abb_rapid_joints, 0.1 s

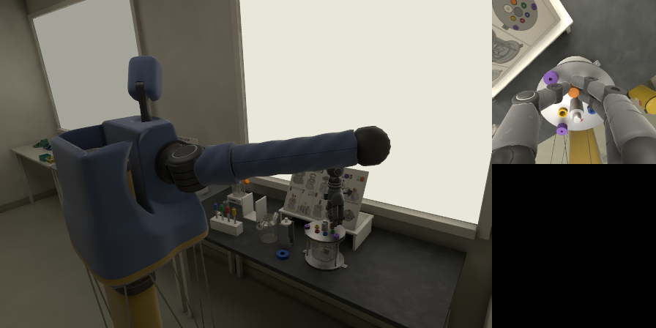R joints 105 55 -118 108 -72 3 -94, 706 -394 191, 0 0 -100, -57 -82 0, 6, tips 0 -18 176, 15 3 175, -15 18 178. Torso joints 805. Base. Camera -448 -1109 954, 63 71 -33, 73 -68 -6
MoveAbsJ [104.7,55.1,-118.0,108.4,-72.4,2.5,-93.7], vmax, fine, tool0;
g_MoveTo 6.0;
Set_thumb [0.0,-17.7,176.1];
Set_index [15.2,3.4,175.1];
Set_middle [-15.2,18.1,177.6];
Set_torso [804.7];
Set_base [0.0,0.0,0.0];

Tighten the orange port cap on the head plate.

MoveAbsJ [103.5,56.0,-116.2,108.7,-73.6,2.1,-73.5], vmax, fine, tool0;
g_MoveTo 0.0;
Set_thumb [0.0,-8.9,173.1];
Set_index [15.2,3.0,174.7];
Set_middle [-15.2,11.2,175.2];
Set_base [-0.1,0.0,0.0];
